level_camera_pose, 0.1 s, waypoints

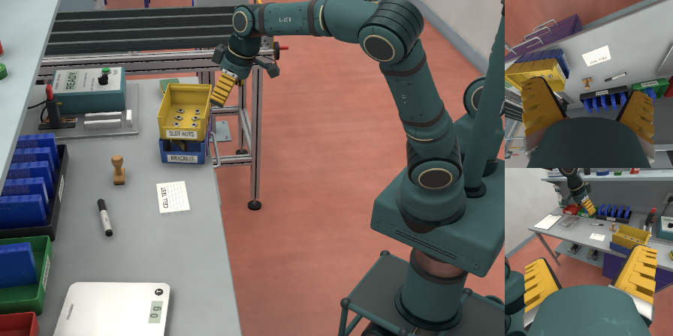R 266 574 1516, -78 30 -55, -59 -7 80, 87. L -51 680 1273, -30 95 5, -33 -5 -94, 87. Camera 982, 1 57 82, 100 -2 0
R567644629422530445441493580087 L487670568470595505467495406087

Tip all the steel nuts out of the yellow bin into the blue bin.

L482678586467594509435484426087
